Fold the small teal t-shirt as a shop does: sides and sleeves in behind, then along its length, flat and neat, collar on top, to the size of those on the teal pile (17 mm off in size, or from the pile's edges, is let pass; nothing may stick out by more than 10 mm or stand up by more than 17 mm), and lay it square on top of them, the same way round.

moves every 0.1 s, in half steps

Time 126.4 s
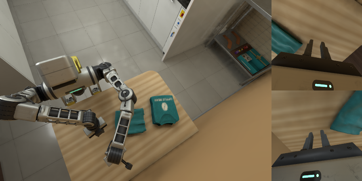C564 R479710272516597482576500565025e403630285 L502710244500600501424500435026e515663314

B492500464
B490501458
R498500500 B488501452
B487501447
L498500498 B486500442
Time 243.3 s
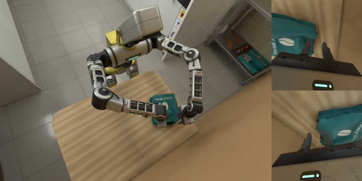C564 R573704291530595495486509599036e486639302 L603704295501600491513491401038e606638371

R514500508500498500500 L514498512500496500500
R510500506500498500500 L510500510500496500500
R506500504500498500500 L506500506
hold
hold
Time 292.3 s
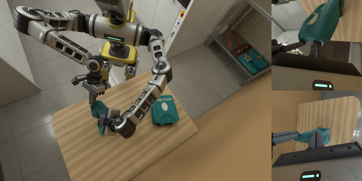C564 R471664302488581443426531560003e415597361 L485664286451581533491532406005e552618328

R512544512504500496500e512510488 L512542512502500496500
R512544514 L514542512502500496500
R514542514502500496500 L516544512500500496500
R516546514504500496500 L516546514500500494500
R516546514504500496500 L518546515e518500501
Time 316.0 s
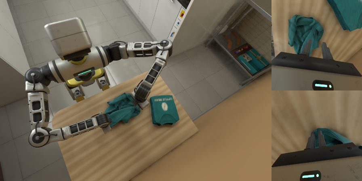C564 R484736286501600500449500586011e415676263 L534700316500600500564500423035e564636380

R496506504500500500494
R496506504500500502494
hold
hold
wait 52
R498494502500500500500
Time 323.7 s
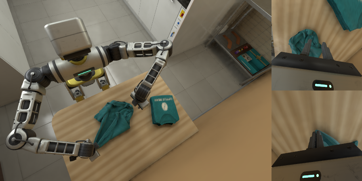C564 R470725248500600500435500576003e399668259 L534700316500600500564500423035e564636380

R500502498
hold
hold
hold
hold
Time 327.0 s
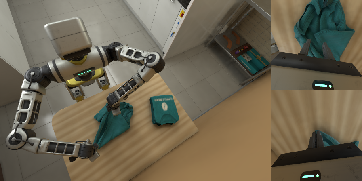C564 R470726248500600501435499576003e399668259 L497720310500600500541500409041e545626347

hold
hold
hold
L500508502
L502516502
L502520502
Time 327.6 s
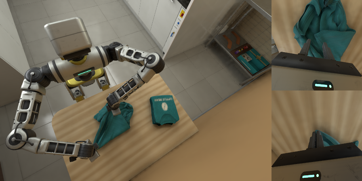C564 R470726248500600501435499576003e399668259 L497721310500600500541500409041e545626346

L502522502500502500497
L502526502
L504530502500502500500e488500488
L504530502e478490485
L504528502e475488483
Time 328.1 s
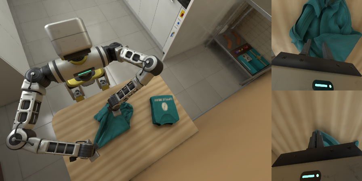C564 R470726248500600501435499576003e399669259 L498729311500600500540500408038e543627343

L502526502500502500500e475488483
L500524502e473492483
L500520500e476494485
L502516500e480494487
L502510500500502500497
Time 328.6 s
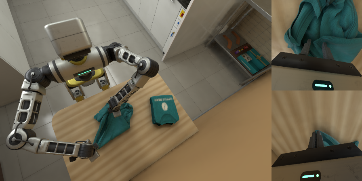C564 R470725248500600501435499576003e399668259 L498735311500600500539500408038e536625338

hold
hold
hold
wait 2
L500500498500500500495
L500502496500500500490
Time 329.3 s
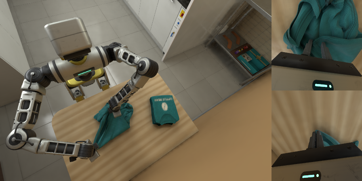C564 R470726248500600501435499576003e399668259 L499735311500600500538500408031e536625338

L502502496
L502500496500500500497
L502500494
L502500494500500500496
L502500496
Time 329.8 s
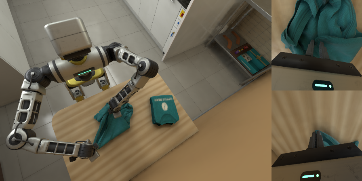C564 R470726248500600501435499576003e399668259 L499735309500600500538500408019e536626338

L502502496500500500496
L502502496
L502500496500500500495
L502500496
L502500496500500500495
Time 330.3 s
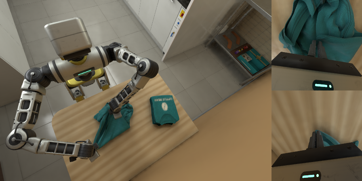C564 R470726248500600501435499576003e399668259 L499735308500600500538500408009e536626338

hold
L500502498
L500502498
hold
L500500498500500500490
hold
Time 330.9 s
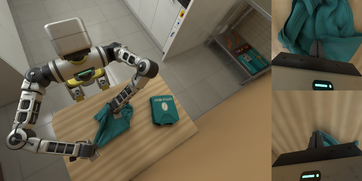C564 R470726248500600501435499576003e399668259 L500736308500600500538500408003e536626338

hold
hold
hold
L502492498500502500500
L504482496500504500500
L504474494500506500500
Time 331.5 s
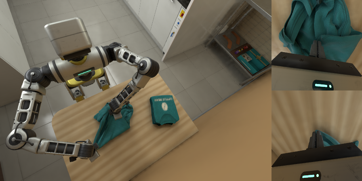C564 R470726248500600501435499576003e399668259 L500733307500600500536500407003e537626339

L504472492500508500500
L506470492500508500500
L506470492500508502500
L506474492500506500500
L502480494502506500500
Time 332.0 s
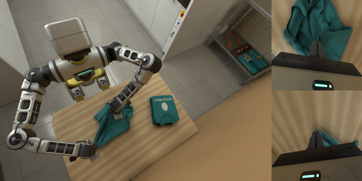C564 R470726248500600501435499576003e399668259 L501725305500600500530500404003e540623343

hold
L502498500
hold
L500500500
hold
R500498500 L502496498
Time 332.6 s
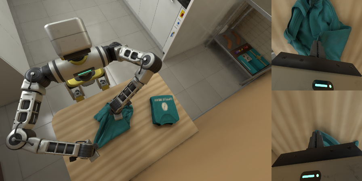C564 R470726248500600501435499576003e399668259 L502724305500600501529501404003e540623344

R498484502498500498500 L518484489498502500500
R496466506 L531470479496504500500
R496458508498502498500 L535462477
R496460508498502500500 L535460479498502498500
R494460508498504500500 L533462481498504496500
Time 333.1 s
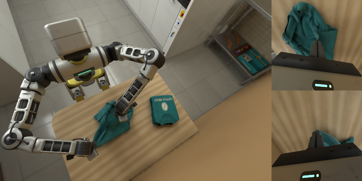C564 R469717250501600499436502577003e397665259 L509716300500600498527498404003e544622349

R494458510498504498500 L532460483
R494458510496502498500 L530458485496504498500e515498524
R492458512496502498500 L528458489496504498500e523506525
R492456514496504498500 L526460493496502496500e517502524
R492454512496504498500 L522460495496502496500
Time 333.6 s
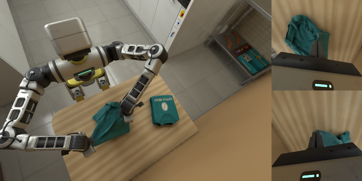C564 R467704253503600495439506579003e394660259 L518704296503600495523494403003e548621356

R492456512496502496500 L518456497496504496500
R492456514496502496500 L514454502496504496500
R492454514494504496500 L512454506494504496500
R494452516494504496500 L510454510494504496500
R495450520492504496500 L510452512492504496500
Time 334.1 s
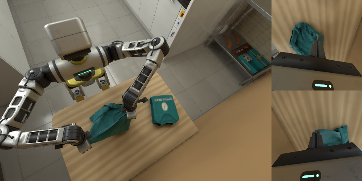C564 R465691258507599489442513580003e391654260 L521691297506599489519488403003e550617364

R495448522492504494500 L508450512492504494500
R497448524490504494500 L506448514490504492500
R497448524490504492500 L504448516490504492500
R497450526490504492500 L504450516490504492500
R493450524490504492500e490458510 L502450516490502492500
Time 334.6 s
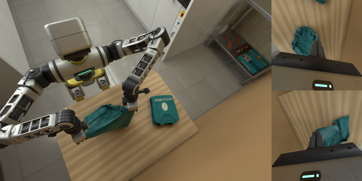C564 R464677264513597479446525581003e390647261 L523677301512597479515477404003e550613375

R493452524490502494500e486448514 L500452516490502492500
R493454522490502494500e488460512 L498454514490504492500
R493458522490502492500e490470510 L498458514490504492500e507504526
R491460520492502492500e488466514 L496460514490504494500
R491460520492502494500e486462516 L494460516492502494500
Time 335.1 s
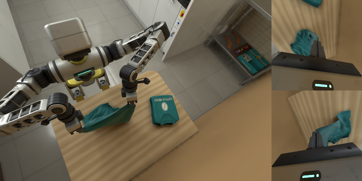C564 R462665271518593469450536579003e386636265 L522665305518593469510467406003e550612383

R491462520492502494500e488466516 L493460518492502492500e501500522
R491462520490502494500 L491462520492502492500e509508518
R491464518490502494500 L491466520492502494500e507506518
R491464518492502494500 L491466520492502494500e505504518
R489466520492502494500e486474516 L489466522492502494500e506506516
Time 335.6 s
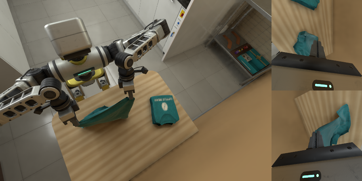C564 R459655276523589461454545576003e384629268 L520654311523589461506459409003e551613389

R489468520492502494500e483468523 L487468524492502494500e502504516
R489470518492502494500e485474518 L487472522492502494500e502502514
R492482510e492486510 L492482514496502496500e502502506
hold
hold
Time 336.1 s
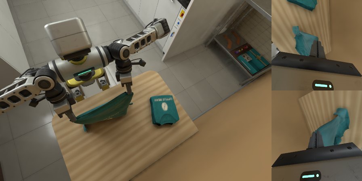C564 R457650279525586457456550574003e381623272 L518650315525587457503455411003e552613391

hold
hold
hold
hold
hold
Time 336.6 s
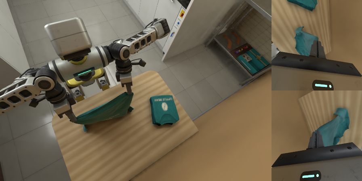C564 R457650279525587457456550575003e381623272 L518650315525587457503455411003e552613391

hold
hold
hold
L500500500498500500500
hold
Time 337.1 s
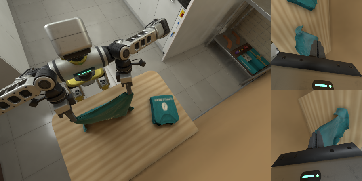C564 R457650279525587457456550575003e381623272 L518650315525587457503455411003e552614391

hold
hold
hold
hold
L500498500
R500492500e500492500 L500492500e500490498
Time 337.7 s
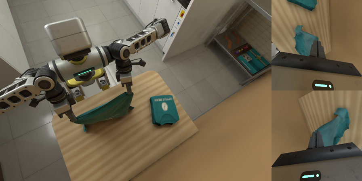C564 R457649279525587457456550575003e381623272 L518649315525586456503454411003e552614391

R500478500e500478500 L500478500e500476498
R500464502e500464500 L500464500e500462498
R500454502e500456500 L500454500e498456500
R500446500e502454502 L500446500e496454500
R500450500e500456502 L500452500e498458500
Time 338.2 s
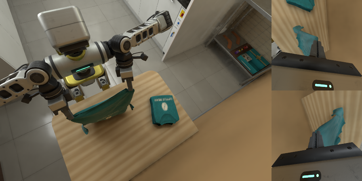C564 R457637279525587457456550575003e381613272 L518637315525586456503454411003e552604391

R500458500e500460500 L500458500e500460498
R500458500e500460500 L500460500e500460498
R500460500e498460500 L500460500e500460500
R500462500e498460500 L500462500e500460500
R500460500e498460500 L500460500e500458500
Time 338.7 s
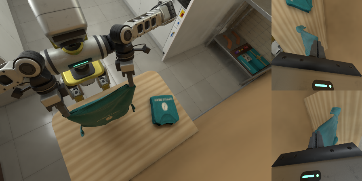C564 R457626279525587457456550575003e382602272 L518626315525586456503454411003e552593391

R500458498e500460500 L500458500e500458500
R500460500e500460500 L500460500e500458500
R500470500e498464498 L500470500e502460500
R500484500e498476498 L500484500e502474500
hold
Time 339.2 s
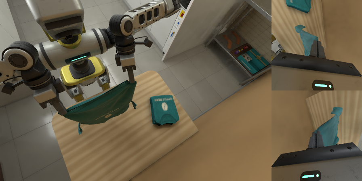C564 R457618279525587457456550575003e381592272 L518619315525586456503454411003e552582391

hold
hold
hold
hold
L500498500
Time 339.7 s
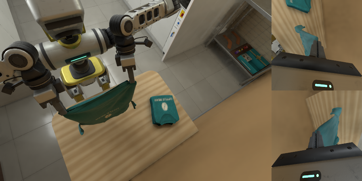C564 R457618279525587457456550575003e381592272 L518619315525586456503454411003e552582391

hold
hold
hold
B494500500
B482500500
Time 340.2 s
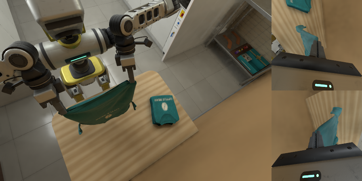C564 R457619279525587457456550575003e381592273 L518619315525587457503454411003e551582392

B467500500
B455500500
B447500500
B442500500
B442500500
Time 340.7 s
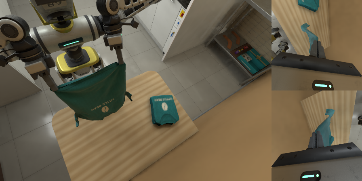C564 R444618301525587457456550575003e369592294 L505618337525586456503454411003e539582414

B447500500
B456500500
B467500500
R502502496500500500500 B481500500
hold
